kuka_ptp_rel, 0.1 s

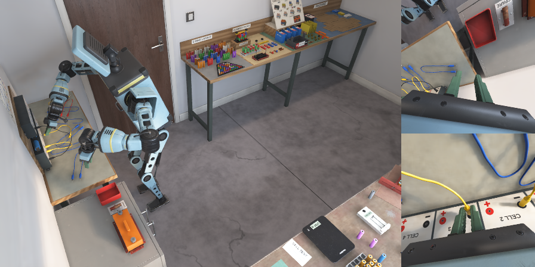R joints 102 45 -113 100 42 -51 80, 582 -249 55, 58 0 -81, 0 100 0, 12. L joints 124 81 -101 120 95 -79 1, 417 377 233, 20 -16 -97, 61 79 0, 30. Torso joints 474. Base. Camera 435 1616 1432, -37 -63 -68, -85 52 -2

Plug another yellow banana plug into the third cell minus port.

R: PTP_REL {A1 -0.07, A2 -0.17, A3 0.04, A4 -0.48, A5 0.18, A6 0.24, A7 -0.25}
R: GRIP(0.0)
